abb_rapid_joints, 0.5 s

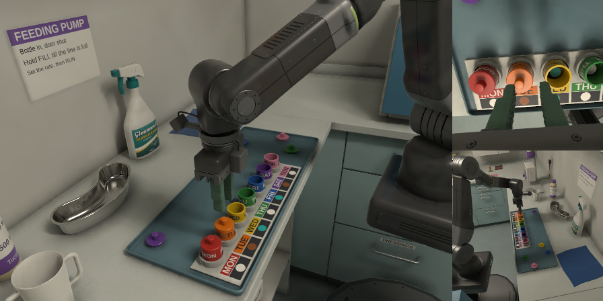R joints -60 39 80 0 61 51, 380 421 978, 0 0 -100, 15 -99 0, 27. Torso joints 471. Camera 72 831 1371, 51 -71 -49, -83 -56 -5
MoveAbsJ [-59.8,38.8,79.7,0.0,61.3,50.8], vmax, fine, tool0;
g_MoveTo 27.4;
Set_torso [470.8];

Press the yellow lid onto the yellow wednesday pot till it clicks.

MoveAbsJ [-48.9,36.0,87.3,0.1,56.5,40.0], vmax, fine, tool0;
